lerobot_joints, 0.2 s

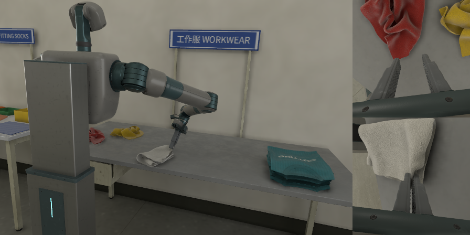R joints 68 43 -91 80 -74 91 -36, 516 -282 860, -54 20 -82, 77 -28 -57, 5. L joints 99 45 -116 105 91 -70 -67, 590 269 971, 0 0 -100, 82 -58 0, 46. Torso joints 795. Base. Camera -874 -691 1375, 94 26 -22, 28 -96 5
{"right_j1.pos": 68.4, "right_j2.pos": 43.0, "right_j3.pos": -90.9, "right_j4.pos": 79.5, "right_j5.pos": -73.7, "right_j6.pos": 91.2, "right_j7.pos": -35.5, "right_grip.pos": 4, "left_j1.pos": 99.2, "left_j2.pos": 45.0, "left_j3.pos": -115.8, "left_j4.pos": 105.3, "left_j5.pos": 91.0, "left_j6.pos": -69.7, "left_j7.pos": -66.6, "left_grip.pos": 36, "t1.pos": 795.1, "forward.pos": 0.0, "left.pos": 0.0, "turn_left.pos": 0.0}

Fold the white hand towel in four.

{"right_j1.pos": 67.8, "right_j2.pos": 42.4, "right_j3.pos": -90.9, "right_j4.pos": 77.7, "right_j5.pos": -72.9, "right_j6.pos": 91.9, "right_j7.pos": -36.7, "right_grip.pos": 0, "left_j1.pos": 99.2, "left_j2.pos": 45.0, "left_j3.pos": -115.8, "left_j4.pos": 105.3, "left_j5.pos": 91.0, "left_j6.pos": -69.7, "left_j7.pos": -66.6, "left_grip.pos": 36, "t1.pos": 795.1, "forward.pos": 0.0, "left.pos": 0.1, "turn_left.pos": 0.0}
